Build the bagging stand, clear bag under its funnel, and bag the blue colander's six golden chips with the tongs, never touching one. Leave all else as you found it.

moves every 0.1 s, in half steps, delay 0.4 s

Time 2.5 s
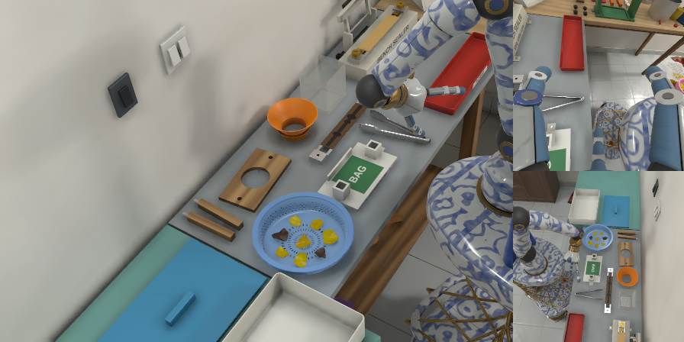C546 R570781568561561551547524415142t500418647i571541647m429541647e588684528

hold
B501504500
B502514500
B504527500
B507538499
B508544499
B508546499
B507543500
B506535500
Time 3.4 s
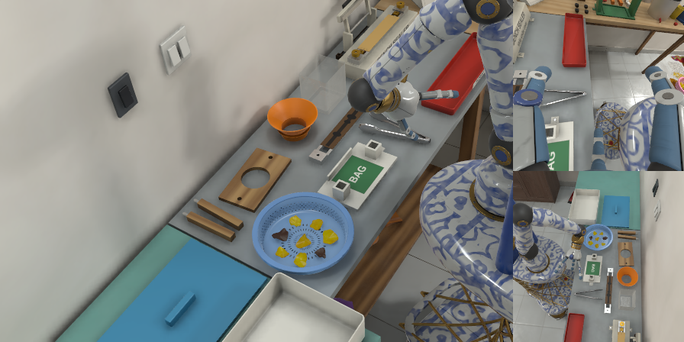C546 R562781563561561551547524415142t500418647i571541647m429541647e580684523

B504524500
B502511500
hold
hold
hold
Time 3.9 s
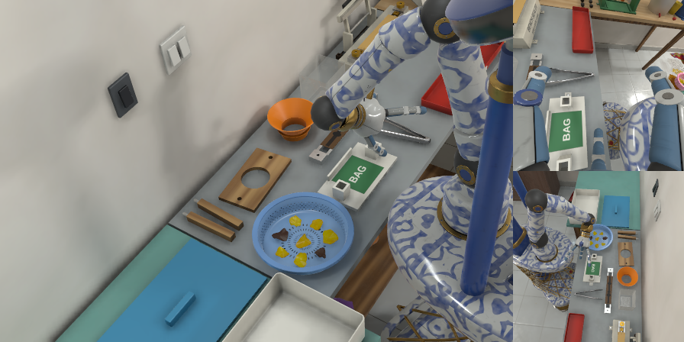C546 R543781553561561551547524415142t500418647i571541647m429541647e562684513

hold
hold
hold
R476504492487490498500t500505500i496498500m504498500
R451510482473480495500t500510500i491495500m509495500
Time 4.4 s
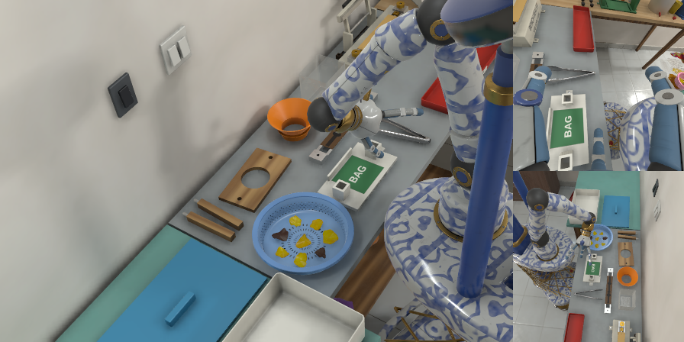C546 R543781553561561551547524415142t500418647i571541647m429541647e561684513

R423516473461468493500t500511500i490494500m510494500
R402522465449458492500t500510500i491495500m509495500
R393524460447450492500t500507500i491495500m509495500
R389524458445446493500t500506500i491495500m509495500
R386524458445442496500t500505500i491495500m509495500
R386524458448440499500t500506500i491495500m509495500
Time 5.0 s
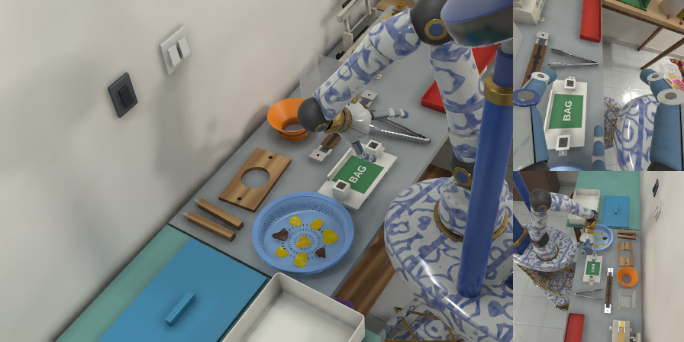C546 R531784548555569547562504421125t500429647i561535647m439535647e556687517

R386526458452438501500t500507500i491494500m509494500e456542546
R384526460455436504500t500508500i491494500m509494500e453548546
R386526461457434507500t500508500i490494500m510494500e454550542
R386526458460432510500t500508500i490494500m510494500
R386526458463432513500t500508500i489494500m511494500
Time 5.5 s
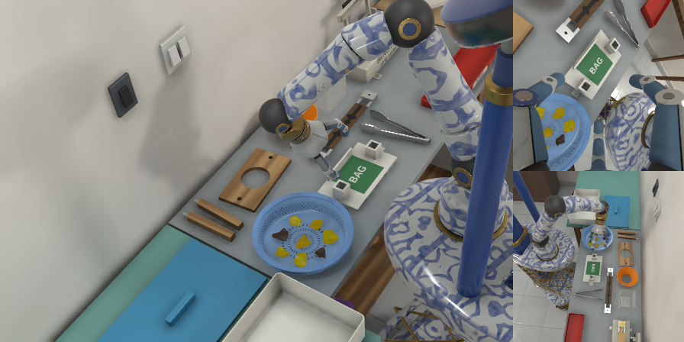C546 R501791537539586532590471469098t500439647i548528647m452528647e544696528

R384526460465430513500t500508500i489494500m511494500
R384526462470430517500t500511499i495497499m505497499
R384530468474434519500t500512499i495497499m505497499
R383534485479442519500t500512500
R384540504485452516500t500502500i494497499m506497499
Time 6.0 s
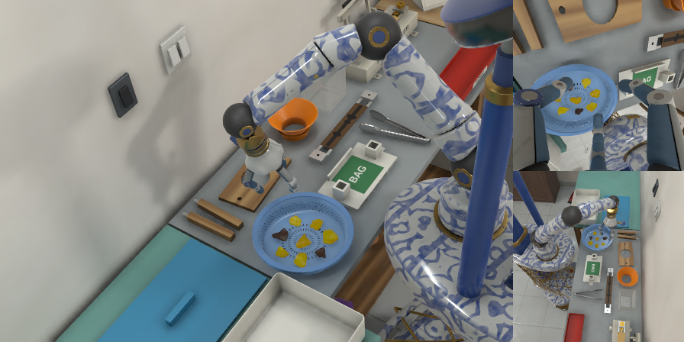C546 R470798525519597516590476537067t500452647i533519647m467519647e530712537

R394542524491470511500t500510497i483491494m516491494
R409542537494484508500t500503500i500500501m500500501
R432536538t500509498i494497498m506496498
R456524532501498504500t500499502i508505503m492505503
R475514520
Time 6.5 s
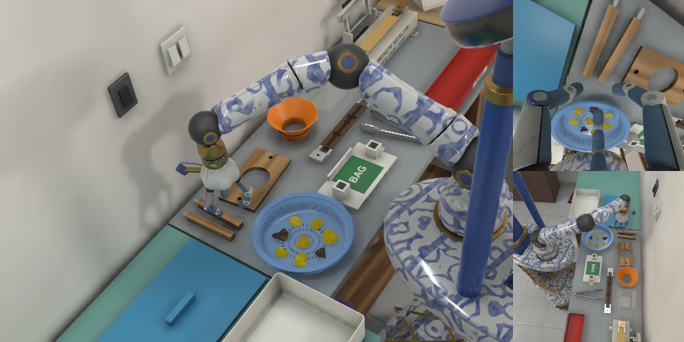C546 R439807521503600501560497580046t500465646i525514646m475514646e514733536

R487508512
R494504505t500499500
R497500503
Ri501500500
hold
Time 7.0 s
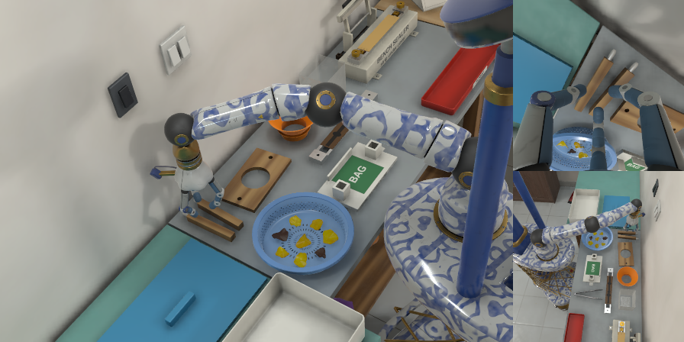C546 R425814528500600499556500583042t500470647i525515646m475514646e506746530

R499502501
R494516503
R489534502
R489546502
R493550501503502500500
R496544501
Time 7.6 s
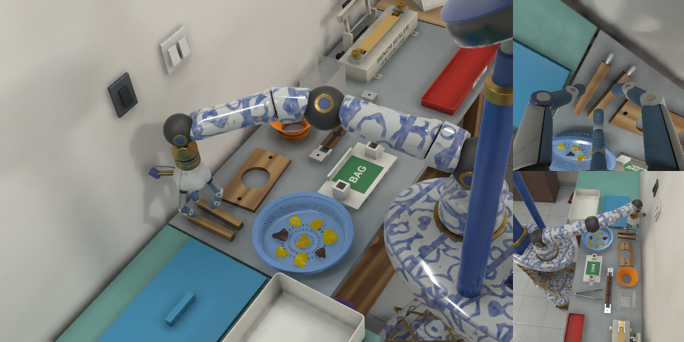C546 R424815529500600500556500583045t500469646i527515647m473515647e505747529

R499534499500500500500
R500520500
hold
R500500500
hold
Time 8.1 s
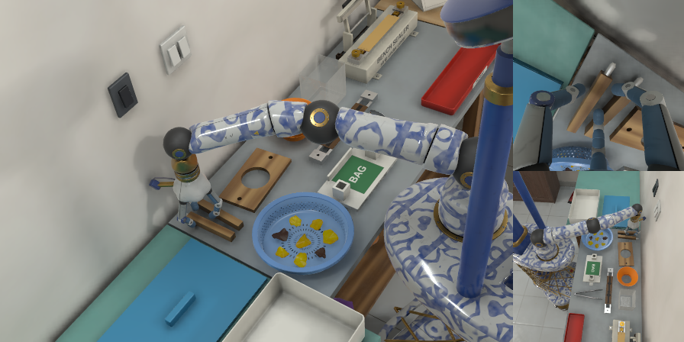C546 R422826529500600501557499582045t500469646i527515647m473515647e503755526

Rt500502500i497499500m502498500
Rt500505500i495498500m504497500
Ri495497500m504497500
Rt500505500i496497500m505498500
Rt500505500i496497500m505498500
Rt500505500i495497500m505498500
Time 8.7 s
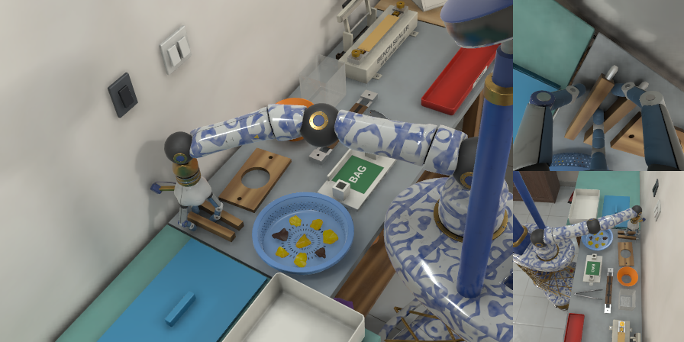C546 R422828529500600500557500582041t500471646i525515647m475514647e503756527

Rt500505500i495497500m504497500
Rt500499500i499500500m505497500
Rt500499500m505496500
Rm505496499
Rm506496499
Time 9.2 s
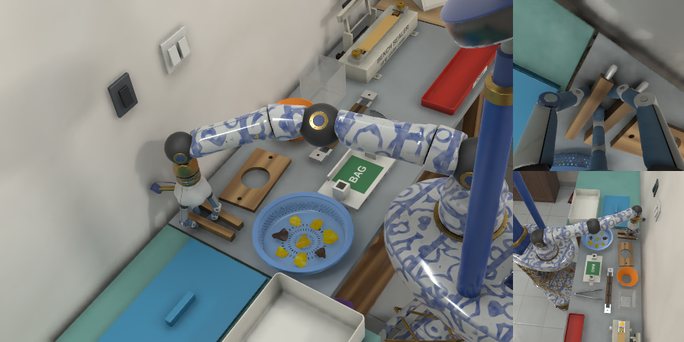C546 R422828529500600500557500582028t500478647i519511647m481512647e503755527

Rm506496499
hold
Rm505495499
Rm506495499
hold
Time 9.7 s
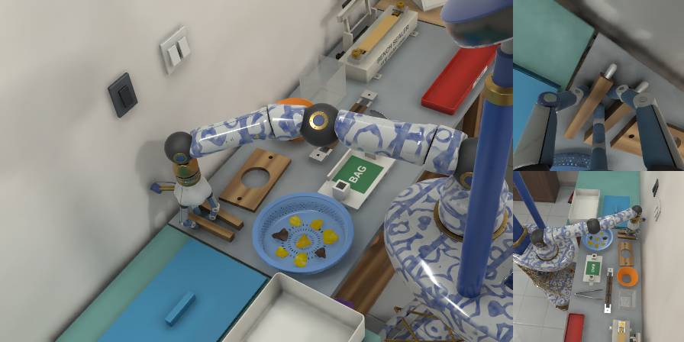C546 R422828529500600500557500582025t500476647i519511647m487509647e503755527

Rm506495499
Rt500503499i499499499m503496498
Rt500508497i493495496m508493494
Rt500513495i487492494m514489490
R500496500t500516493i484491492m517487487
R500476500i490494494m514487489
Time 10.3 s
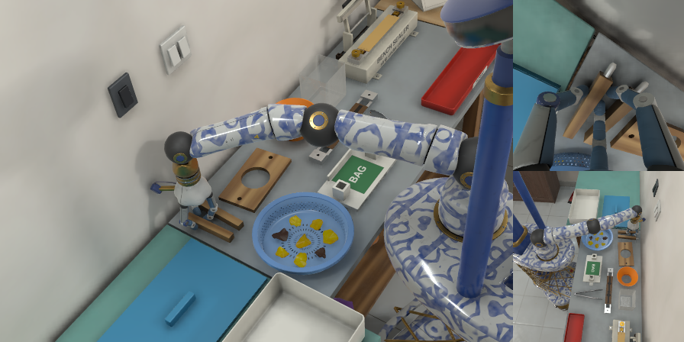C546 R422828529500600500557500582023t500475647i519511647m491508648e503755527

R501450499t500516493i494495496m510487491
R512424492t500515494i492494496
R525410483m509486492
R550416465
R576430452501502499500
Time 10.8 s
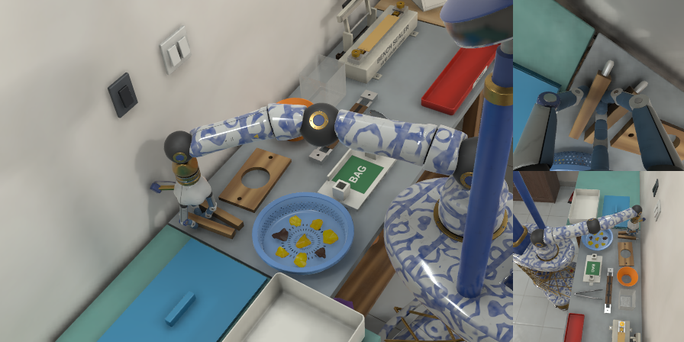C546 R422825529500600500557500582012t500476647i509507643m497507645e503753527

R595442462507510493500
R603450479516520488500
R600462506525532483500i493494495m508485492
R594474531531538480500
R590480545536542480500
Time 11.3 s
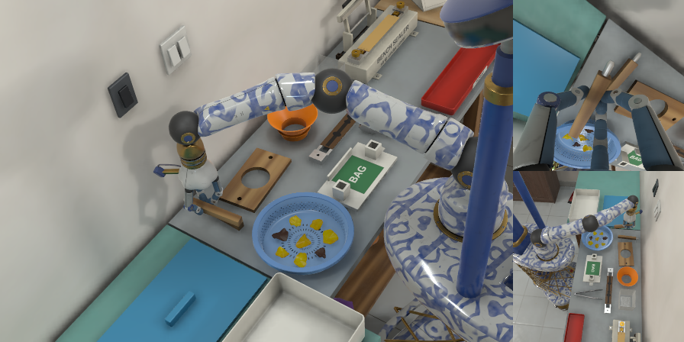C546 R435805521500600502558498581012t500476647i509507643m497507645e516730536

R588482549540542482500
R587482548542540486500
R587484548544538489500
R587484548546538491500i494493495m507485492
R586482549549536491500
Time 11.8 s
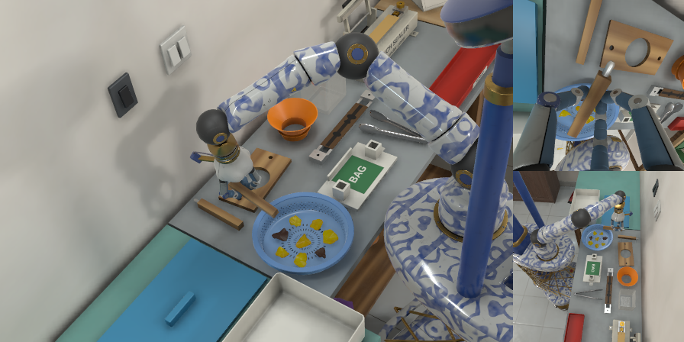C546 R460797527517595526578471556012t500476647i509506643m496507645e525714533

R586484549550534495500
R586484549552532498500
R588484549554530499500t500516493m506484493
R586484549552528501500
R586486549554524502500
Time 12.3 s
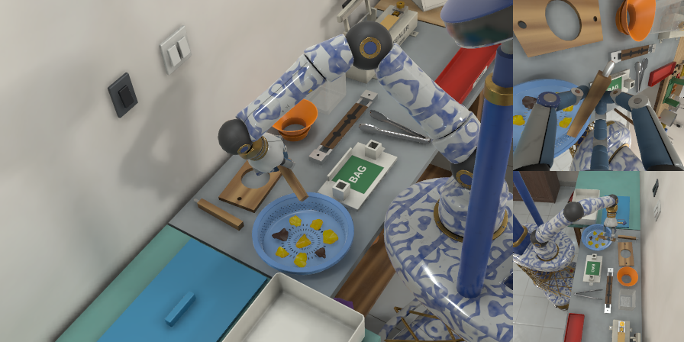C546 R484792541537577552586451511012t500476647i509506643m496506645e530705527

R587484550558522504500
R587486550558518507500
R587486550558516507500
R588486549558512507500
R586488549556510508500
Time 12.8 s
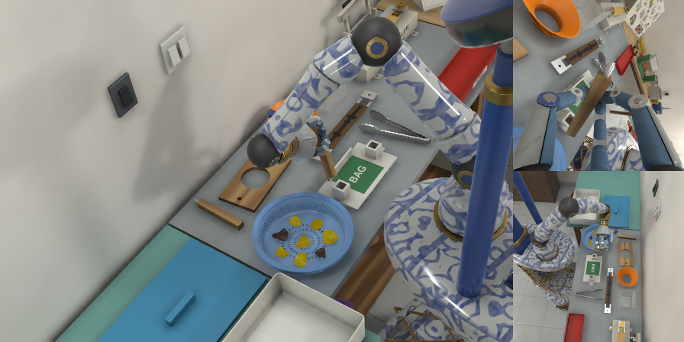C546 R507787555552547572585459466012t500475647i508506643m496506646e533701523

R575506543551506508500e471528507
R559524535541504506500e457542509
R535534520524502502500i495493496m505484493
R514536509511500500500
R504528502
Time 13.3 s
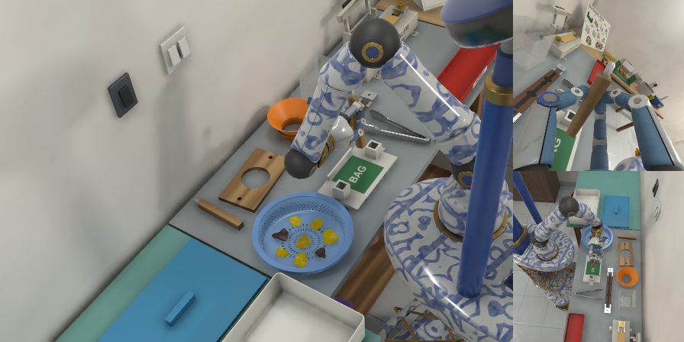C546 R531782568559512580581489442012t500475647i508506643m496506646e530704524

R500516500
R500506500
R500502500
hold
hold
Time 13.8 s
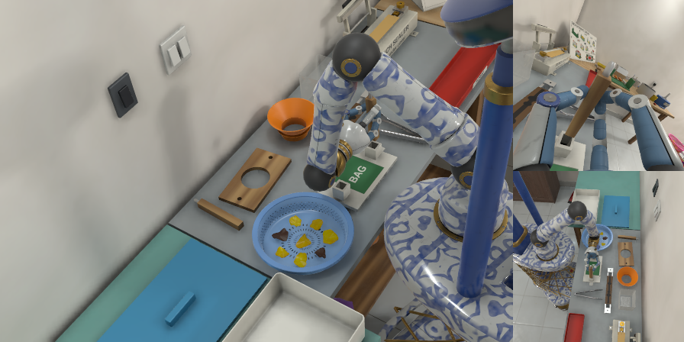C546 R537790571559499581581500441012t500475647i508506643m496506646e522712526

R501502499498498504500
R506504497497492508500
R509506498497490508500
R504508499i496492496m505485494
R501510501499498501500
R501512501499498501500
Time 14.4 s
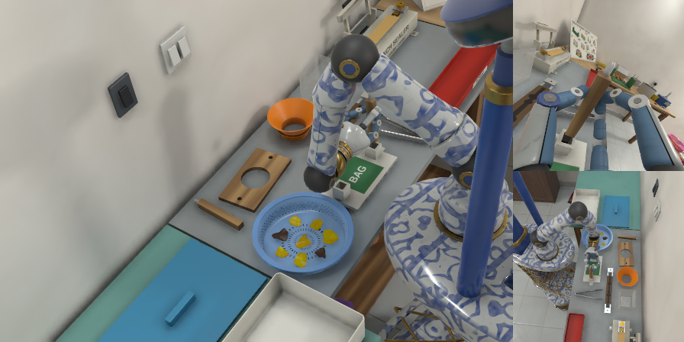C546 R537791571558501581581501442012t500475647i508506643m496506646e523711526

R503510500
R501510499500498503500
R500512500
R501512499
R501512499499498501500
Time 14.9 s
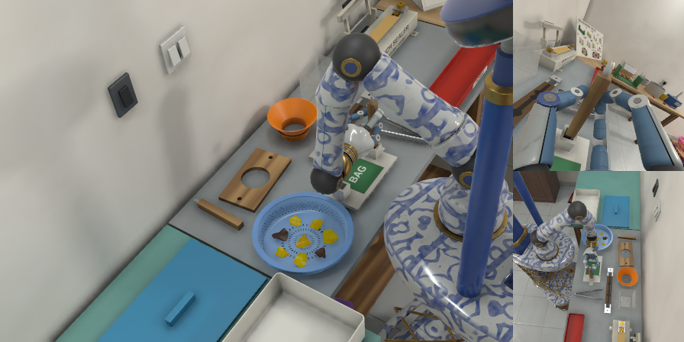C546 R538794571554505584584503446012t500475647i509506643m496506646e523712526

R503510500
R501510501
R500510500
R501512499499498501500
R501512499
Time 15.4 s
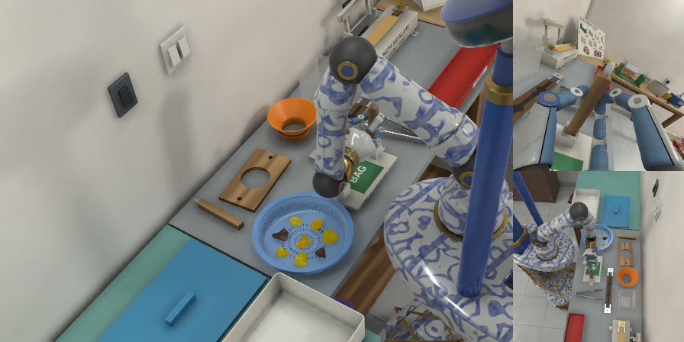C546 R538797571553506585585504447012t500475647i508506643m496506646e521714527

R500510500
R500510500
R500512500i497491496m505486494
R500512500
R500510500
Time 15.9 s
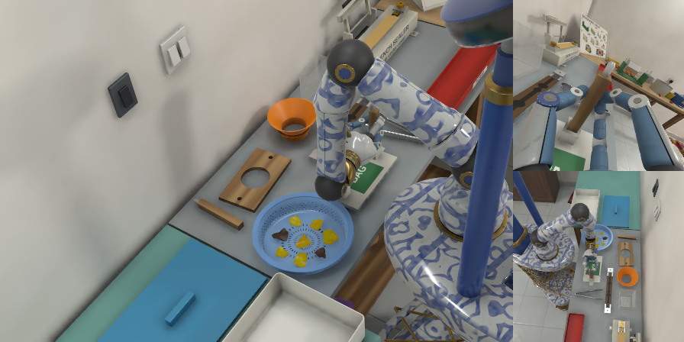C546 R538800571552507585585504448012t500475647i508506643m496506646e520716527

R500510500
R500512500
R501512501500500500500
R500498500t500518492i495491495m503487495
hold
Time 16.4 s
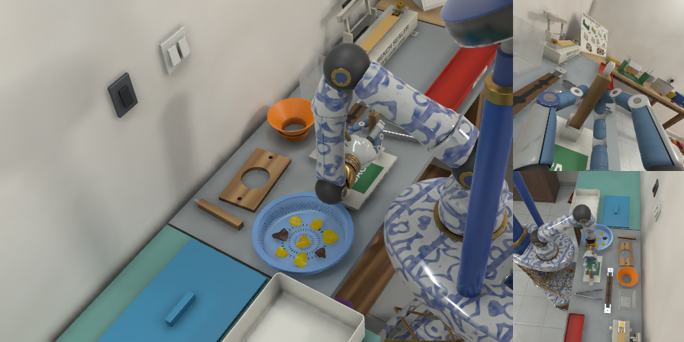C546 R538803571552507585585504448012t500475647i509505643m496505646e518719528

R501496501
hold
hold
hold
R500500500t500512495i497494497m503495497
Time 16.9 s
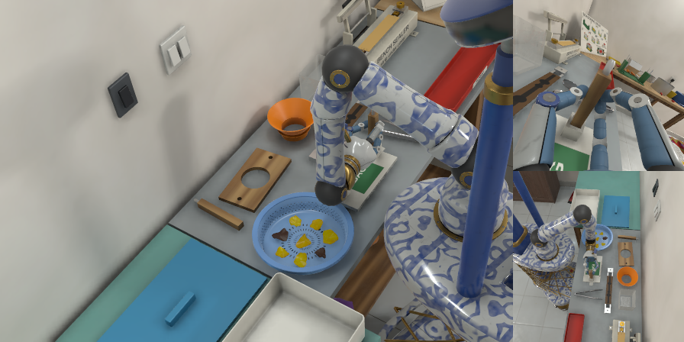C546 R538803571552507585585505448012t500475647i510505643m497505646e518719528

Rt500503499i499499499m500498499
Rt500499500i501500500m499500500
Rt500498500i501501500m499500500
Rt500498500i502501500m498500500
Rt500498500i503501500m497501500
Rt500494499i508504501m490504500
Rt500492499i512507503m480509500
Rt500495499i512507503m480508501
Rt500499500m486506501
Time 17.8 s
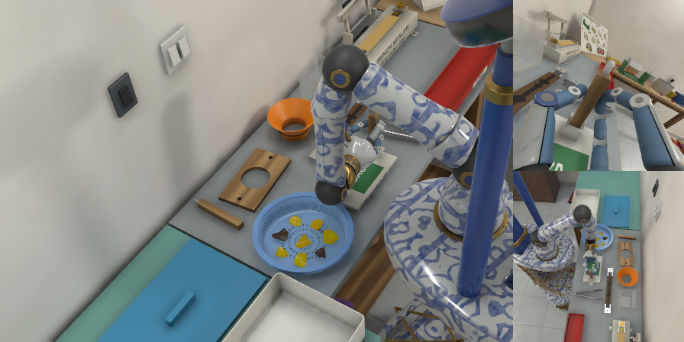C546 R538803571552507585585504448017t500471648i511506643m496507646e518719528

R497498494t500503500i505503501
R487494477t500504500
R469492455497500500500
R446490438483498496500t500502500i501501501
R425490433465496491500
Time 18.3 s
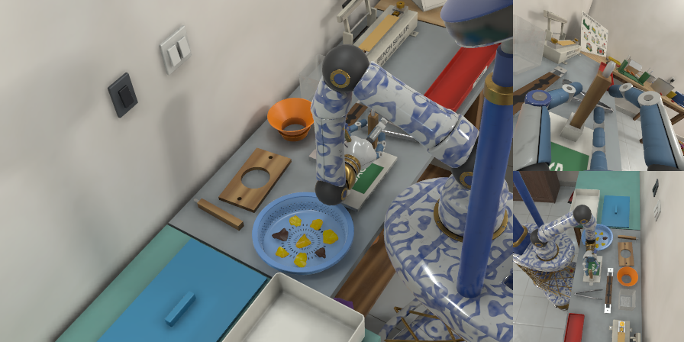C546 R538803571552507585585504448045t500465647i525514646m475515646e518719528

R408492441445492488500
R396496449430486486500e541454506
R393498452424480485500e542462516
R393498454424474485500e536474519
R390498454425466490500e530482524
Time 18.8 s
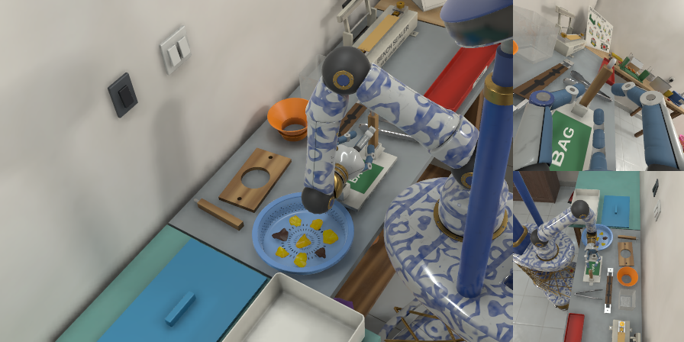C546 R525801557550520584586492450045t500469647i527515647m474516647e520712521

R391498456427462494500
R391500456429458497500
R391500456431454501500
R393500454435450506500
R394500459437448511500
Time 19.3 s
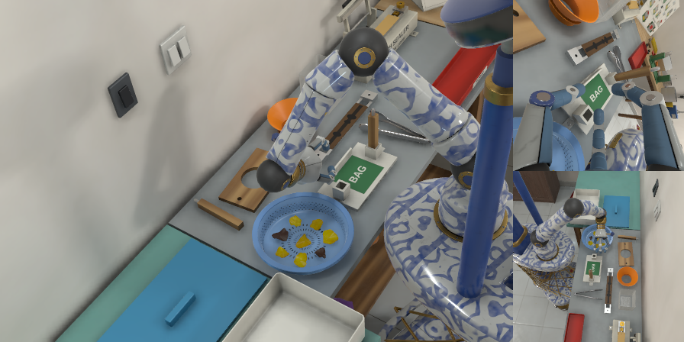C546 R496802544539565565590458489045t500469647i527515647m474516647e528706526

R390504463441448516500
R388510473447450519500
R386520491457456518500
R389530512468466516500
R402536530481480512500
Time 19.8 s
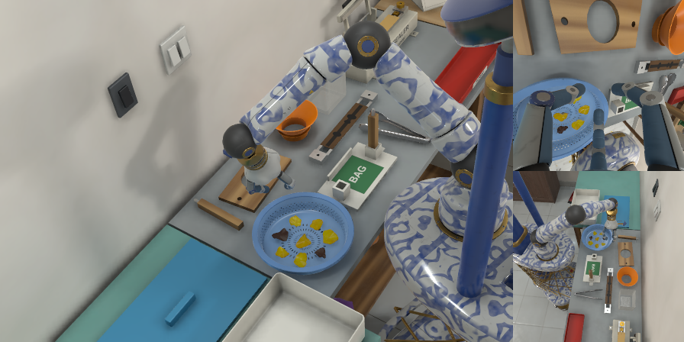C546 R468803531517595528582471550045t500469647i527515647m474516647e528713537

R421536538491490508500
R443530536
R463522528
R479512519
R488506511
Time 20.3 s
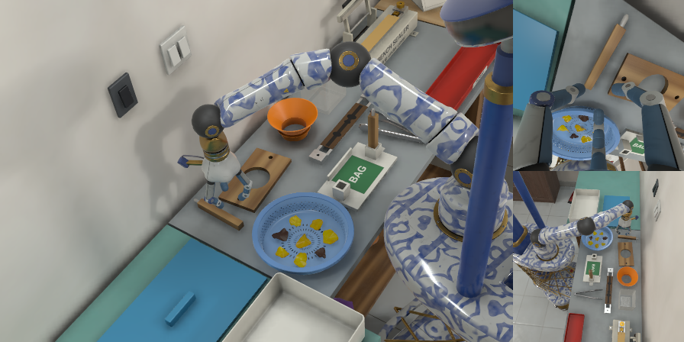C546 R439810531501600501564499577045t500469647i527515647m474516647e516733541

hold
hold
R501500501
hold
R499506501
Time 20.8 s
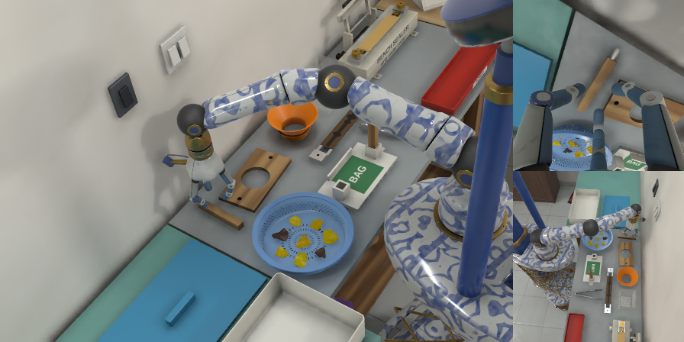C546 R432814536500600500563500578045t500469647i527515647m474516647e512740538

R500522503
R498538504
R500546506
R500548503
R501542501
